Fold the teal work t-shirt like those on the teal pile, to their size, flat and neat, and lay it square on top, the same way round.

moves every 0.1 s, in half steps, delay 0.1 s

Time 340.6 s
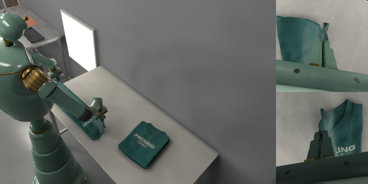C543 R451838524510599509430513430004e440744459 L340838636510599509570487570004e285736608

Re513518488 Le486512509
Re511520487 Le484514509
Re511522487 Le483516511
Re513524488 Le483516511
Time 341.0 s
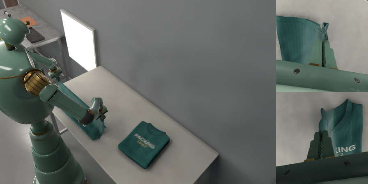C543 R451838524510599509430513430004e442748456 L340838636510599509570487570004e282739610

Re514524486 L500496500e483516511
Re513524488 Le483516511
Re513526488 Le486518509
R500498500e514526491 Le487518510
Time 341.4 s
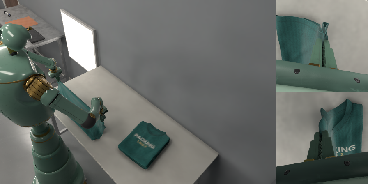C543 R451838524510599509430513430004e445753453 L340838636510599509570487570004e278742612

Re514526491 Le486518509
Re514526491 Le487520510
Re514526491 Le487520510
Re514526492 Le488520508
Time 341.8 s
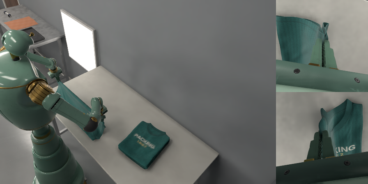C543 R451838524510599509430513430004e448758451 L340838636510599509570487570004e275746614

Re514526492 Le488518508
Re513526494 Le488518508
Re513526494 Le491520507
Re513526494 Le491520507
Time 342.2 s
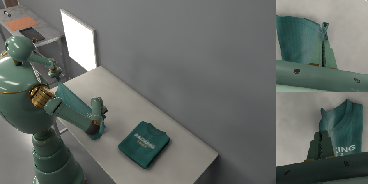C543 R451838524510599509430513430004e450764450 L340838636510599509570487570004e272750615

Re513526494 Le491520507
Re514526497 Le491520507
Re514526497 Le492520505
R498500499e514526497 Le492520505
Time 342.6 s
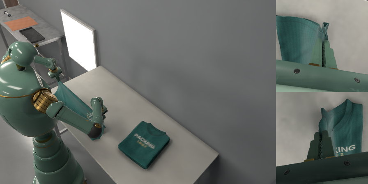C543 R451838524510599509430513430004e453769449 L340838636510599509570487570004e270754617

Re513524499 Le493520506
Re513524499 Le493520506
Re513524499 Le494520504
Re513524501 Le494520504
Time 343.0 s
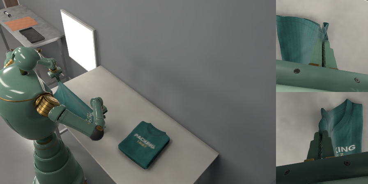C543 R451838524510599509430513430004e456774448 L340838636510599509570487570004e268758618

Re513522501 Le494518504
Re513522501 L498502499e496518505
R501502498e512518502 Le497516503
Re510514502 Le497514503
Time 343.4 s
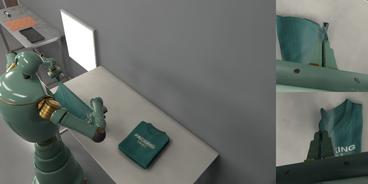C543 R451838524510599509430513430004e458779448 L340838636510599509570487570004e266762619

Re506512500 Le499510502
Re506510502 Le499510502
hold
R498502499e504506501 Le499508502
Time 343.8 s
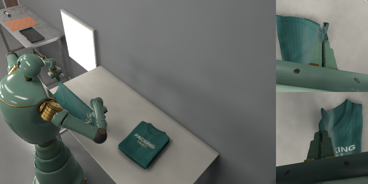C543 R451838524510599509430513430004e460782448 L340838636509599509570487570004e266764619

Re503506503
hold
L499500502
hold
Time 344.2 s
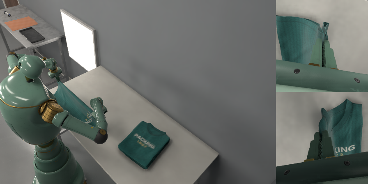C543 R451838524510599508430513430004e461783449 L340838636509599509570487570004e265765619

hold
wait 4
R505504504499500502500 L503506503
R510512508 L508512507499500504500
R516520515497500503500 L514520514496500505500
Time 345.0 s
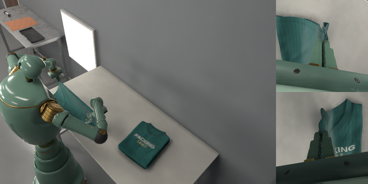C543 R451838524509599508430512430004e461783449 L340838637509599509570487570004e266765619

R519526516494500504500 L519526518496500505500
R522528519493500506500 L522530521495500507500
R522528521495500507500 L522530521495500507500
R524528522495500507500 L522528521495500507500
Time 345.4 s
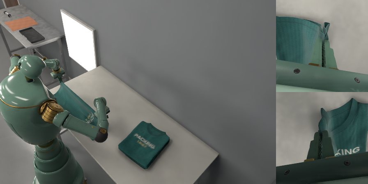C543 R455843528506600505429508430004e460786453 L344844640506600505571492570004e272772621

R524530522495500507500 L522528521495500507500
R522530521496500505500 L522530521495500507500
R522530521494500504500 L522532521496500505500
R522530519494500504500 L522530521496500505500
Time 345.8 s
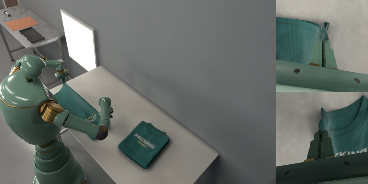C543 R459850533501600501429501430004e460789460 L348850645501600501571499570003e280779623

R524530520494500504500 L522530521495500507500
R524530520496500505500 L520530521495500507500
R522530519496500505500 L520530521496500505500
R522530519494500504500 L522530521496500505500
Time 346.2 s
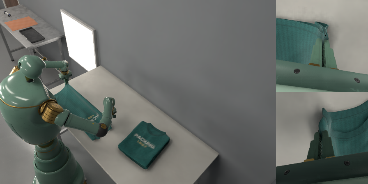C543 R464856537497600497429496429004e459791467 L353857649497600497571504570003e290785623

R522530521494500504500 L520530521495498507500
R522530521496500505500 L522530521495498507500
R522530521496502505500 L520530521498500506500
R521530519496500505500 L519530518498502506500
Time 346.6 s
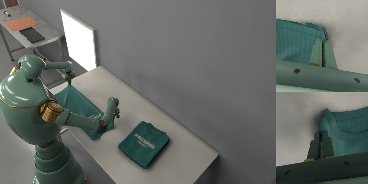C543 R469863542493599493430490430004e456794476 L358863654493599492570510570003e301789623

R518530515495500502500 L517530517496500505500
R515524512497500501500 L514524514
R510516508497500501500 L509516510499500502500
R505508504 L503508503
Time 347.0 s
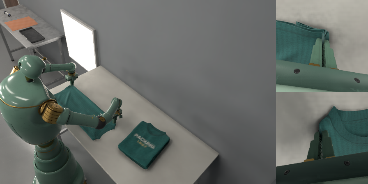C543 R473869545489599490430485430004e453795486 L362869657490599490570514570003e312792622

R502502501
L500500500
hold
R500500500500500500509 L500500500499500502510
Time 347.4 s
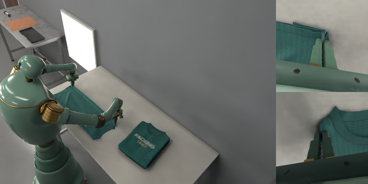C543 R473870546489599489430485430004e453795488 L362870658490599490570515570003e314792621

R501498503 L502500501
R502496507500500500520 L508498501500500500513
R505494508 L509494505
R509492510500500500506 L512490509500500500507
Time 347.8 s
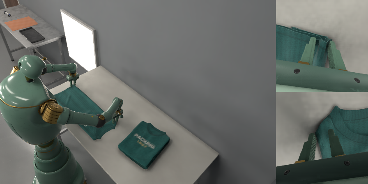C543 R474870547489599489430485430027e453795489 L363870658489599490570515570027e315792621

R511488511 L513486511
R512482513500500500504 L513482511500500500503
R512470513 L513470511
R508460512 L512460507
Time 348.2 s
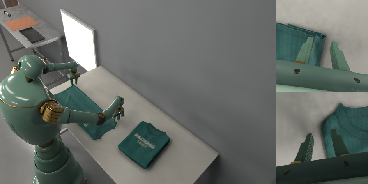C543 R476867549489599489430484430037e452793492 L365867661489599489570515570036e319791621

R498458510 L511458498
R490458513 L513458490
R479458520501504498500 L519458479500504500500
R471458525503510499500 L526460472500508500500
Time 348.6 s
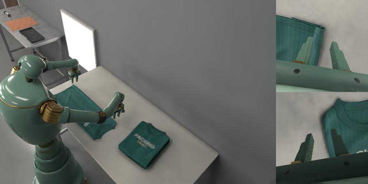C543 R476859552489599489430485431037e454790493 L368859660489599490570515570036e318788623

R462472526503518499500 L528474468497516497500
R458490525503524499500 L528488466495524496500
R452500520503528497500 L526498465494528498500
R449500515503530497503 L525500463496530499503
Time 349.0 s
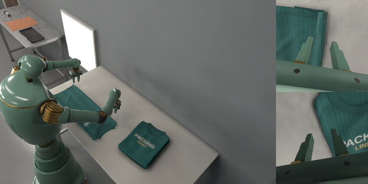C543 R468854558490599493420487441037e455789493 L374854653489599489579515559036e318787624

R447498509505530498500 L525500463497530497500
R443500508505530498500 L523498462497530497504
R440500506503530497500 L523498462494528498500
R438500506503528499503 L524500460494528498500
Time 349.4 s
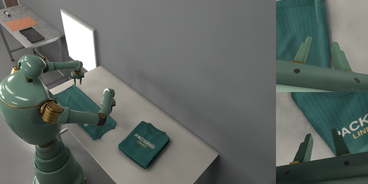C543 R456854560491600498409491459040e454792489 L379854646489599489590515540040e320789623

R437500503504528500500 L525500458495530496500
R435500501505530498500 L523500457497530497504
R434500500503530497500 L522498459497528497500
R434500500503528497503 L522498459495528496500
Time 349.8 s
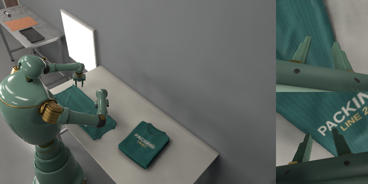C543 R443854560494600502402494479043e454794487 L384854637489599489597513520044e322790621

R434500500505528498500 L522500459494528498500
R435500502505530498500 L523500457496528499503
R437500503503530499500 L525498458497530497500
R438500506503530499504 L525498458495530496500
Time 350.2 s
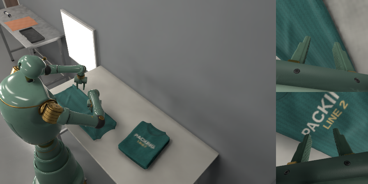C543 R430854561497600506400497500046e452796487 L389854629488599488599512500047e325792620

R439498508503530497500 L525500458495528496500
R440498511505528498500 L526500456497528497504
R444500512505528498500 L525500458497528497500
R445502515503530497503 L527500457494530498500
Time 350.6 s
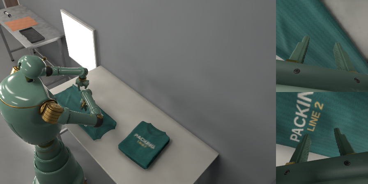C543 R417854563500600509402498521050e449798491 L395854620488599488597509478051e329793618

R448504518503530497500 L527502459494530498500
R450504519503530497500 L527504459497530497500
R450506519503530497500 L527506459497528497500
R450508519505528498500 L527508457497528497504
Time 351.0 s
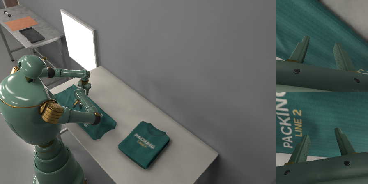C543 R406855566505599511409500542053e443801498 L400855611487598488590506458051e334795614

R449510521506528496500 L528510455497528497500
R449510521503530497504 L528512455495528496500
R451510522503530497500 L527510457494528498500
R453510520505526498500 L526510461496526499500
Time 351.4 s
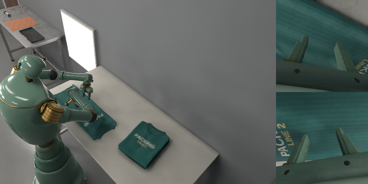C543 R396857571510599512420500560057e435803506 L406857602487598487580503440055e340797610

R461508517505522498500 L522508466499522497500
R473504513503516499500 L515506474499516497500
R484502507501508498500 L508502486
hold
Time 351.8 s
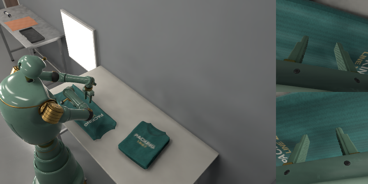C543 R389859574513598512430500571057e428805511 L410859596486598488570501429055e345798606

L500500500
L500500500500502500500
hold
hold
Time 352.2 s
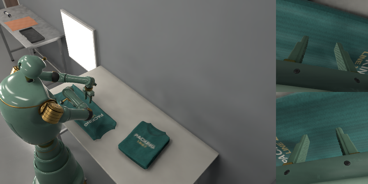C543 R389859574514598512430501571057e427805511 L410859596486598488570501428055e346798605

R500506500 L501504498
R501514498 L501512498
R500524496 L501524496
R500532496 L503530497499498497500
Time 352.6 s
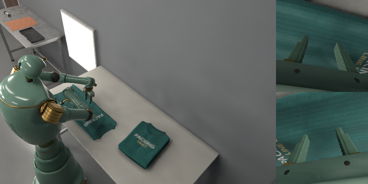C543 R389861574513598512430501571057e427806511 L411861596486598488570501428055e346799605

R498536495501500503500 L503534497
R498534495 L501532498
R500526496 L501526496
R499518497 L501518498
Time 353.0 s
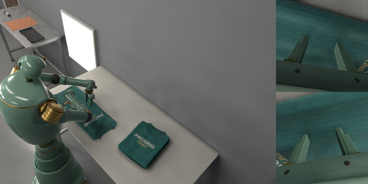C543 R389868573512598513430500571057e426808509 L411868595487598487570500429055e347801602

R499508497
L500502500
hold
hold
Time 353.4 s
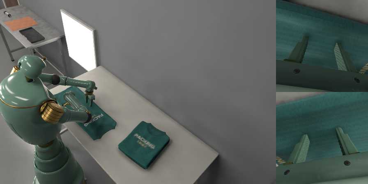C543 R388870573512598513430499571057e425809508 L411870595487598487570500429055e347802601

R500500500
R500504500 L498504499
R500508500 L498508499
R498512499 L500512500
R498512499 L500512500
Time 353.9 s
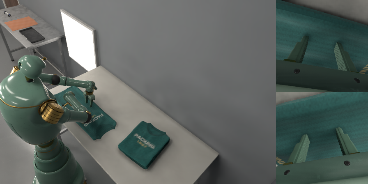C543 R389871573512598513430500571057e425809508 L411870595488598487570500429055e347802600

R500508500 L500508500
R500500500 L500500500
L500498500
R500500500
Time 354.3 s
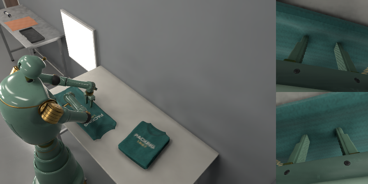C543 R388872573512598513430499571057e424809508 L411872595488598487570500429056e348802600

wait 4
L498502499
R500502500
R500504500 L499504497
R500504500
